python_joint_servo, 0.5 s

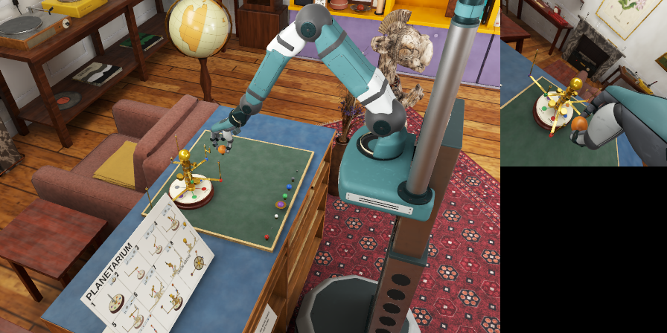R joints 2 36 117 -10 7, 600 4 258, 0 7 -100, 99 -12 0, 15, tips 15 27 124, 15 69 125, 6 44 63. Torso joints 863. Base. Camera 12 1090 1241, 30 -69 -66, -93 -37 -4
arm.servo_j([0.028, 0.630, 2.039, -0.171, 0.117])
arm.gripper.move(0.015)
arm.move_thumb(0.015, 0.027, 0.124)
arm.move_index(0.015, 0.069, 0.125)
arm.move_middle(0.006, 0.044, 0.063)
torso.move(0.863)
base.move(0.000, 0.000, 0.000)

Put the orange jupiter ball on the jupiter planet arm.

arm.servo_j([0.071, 0.742, 1.738, 0.013, 0.114])
arm.gripper.move(0.000)
arm.move_thumb(0.016, 0.038, 0.122)
arm.move_index(0.017, 0.058, 0.123)
arm.move_middle(0.006, 0.045, 0.063)
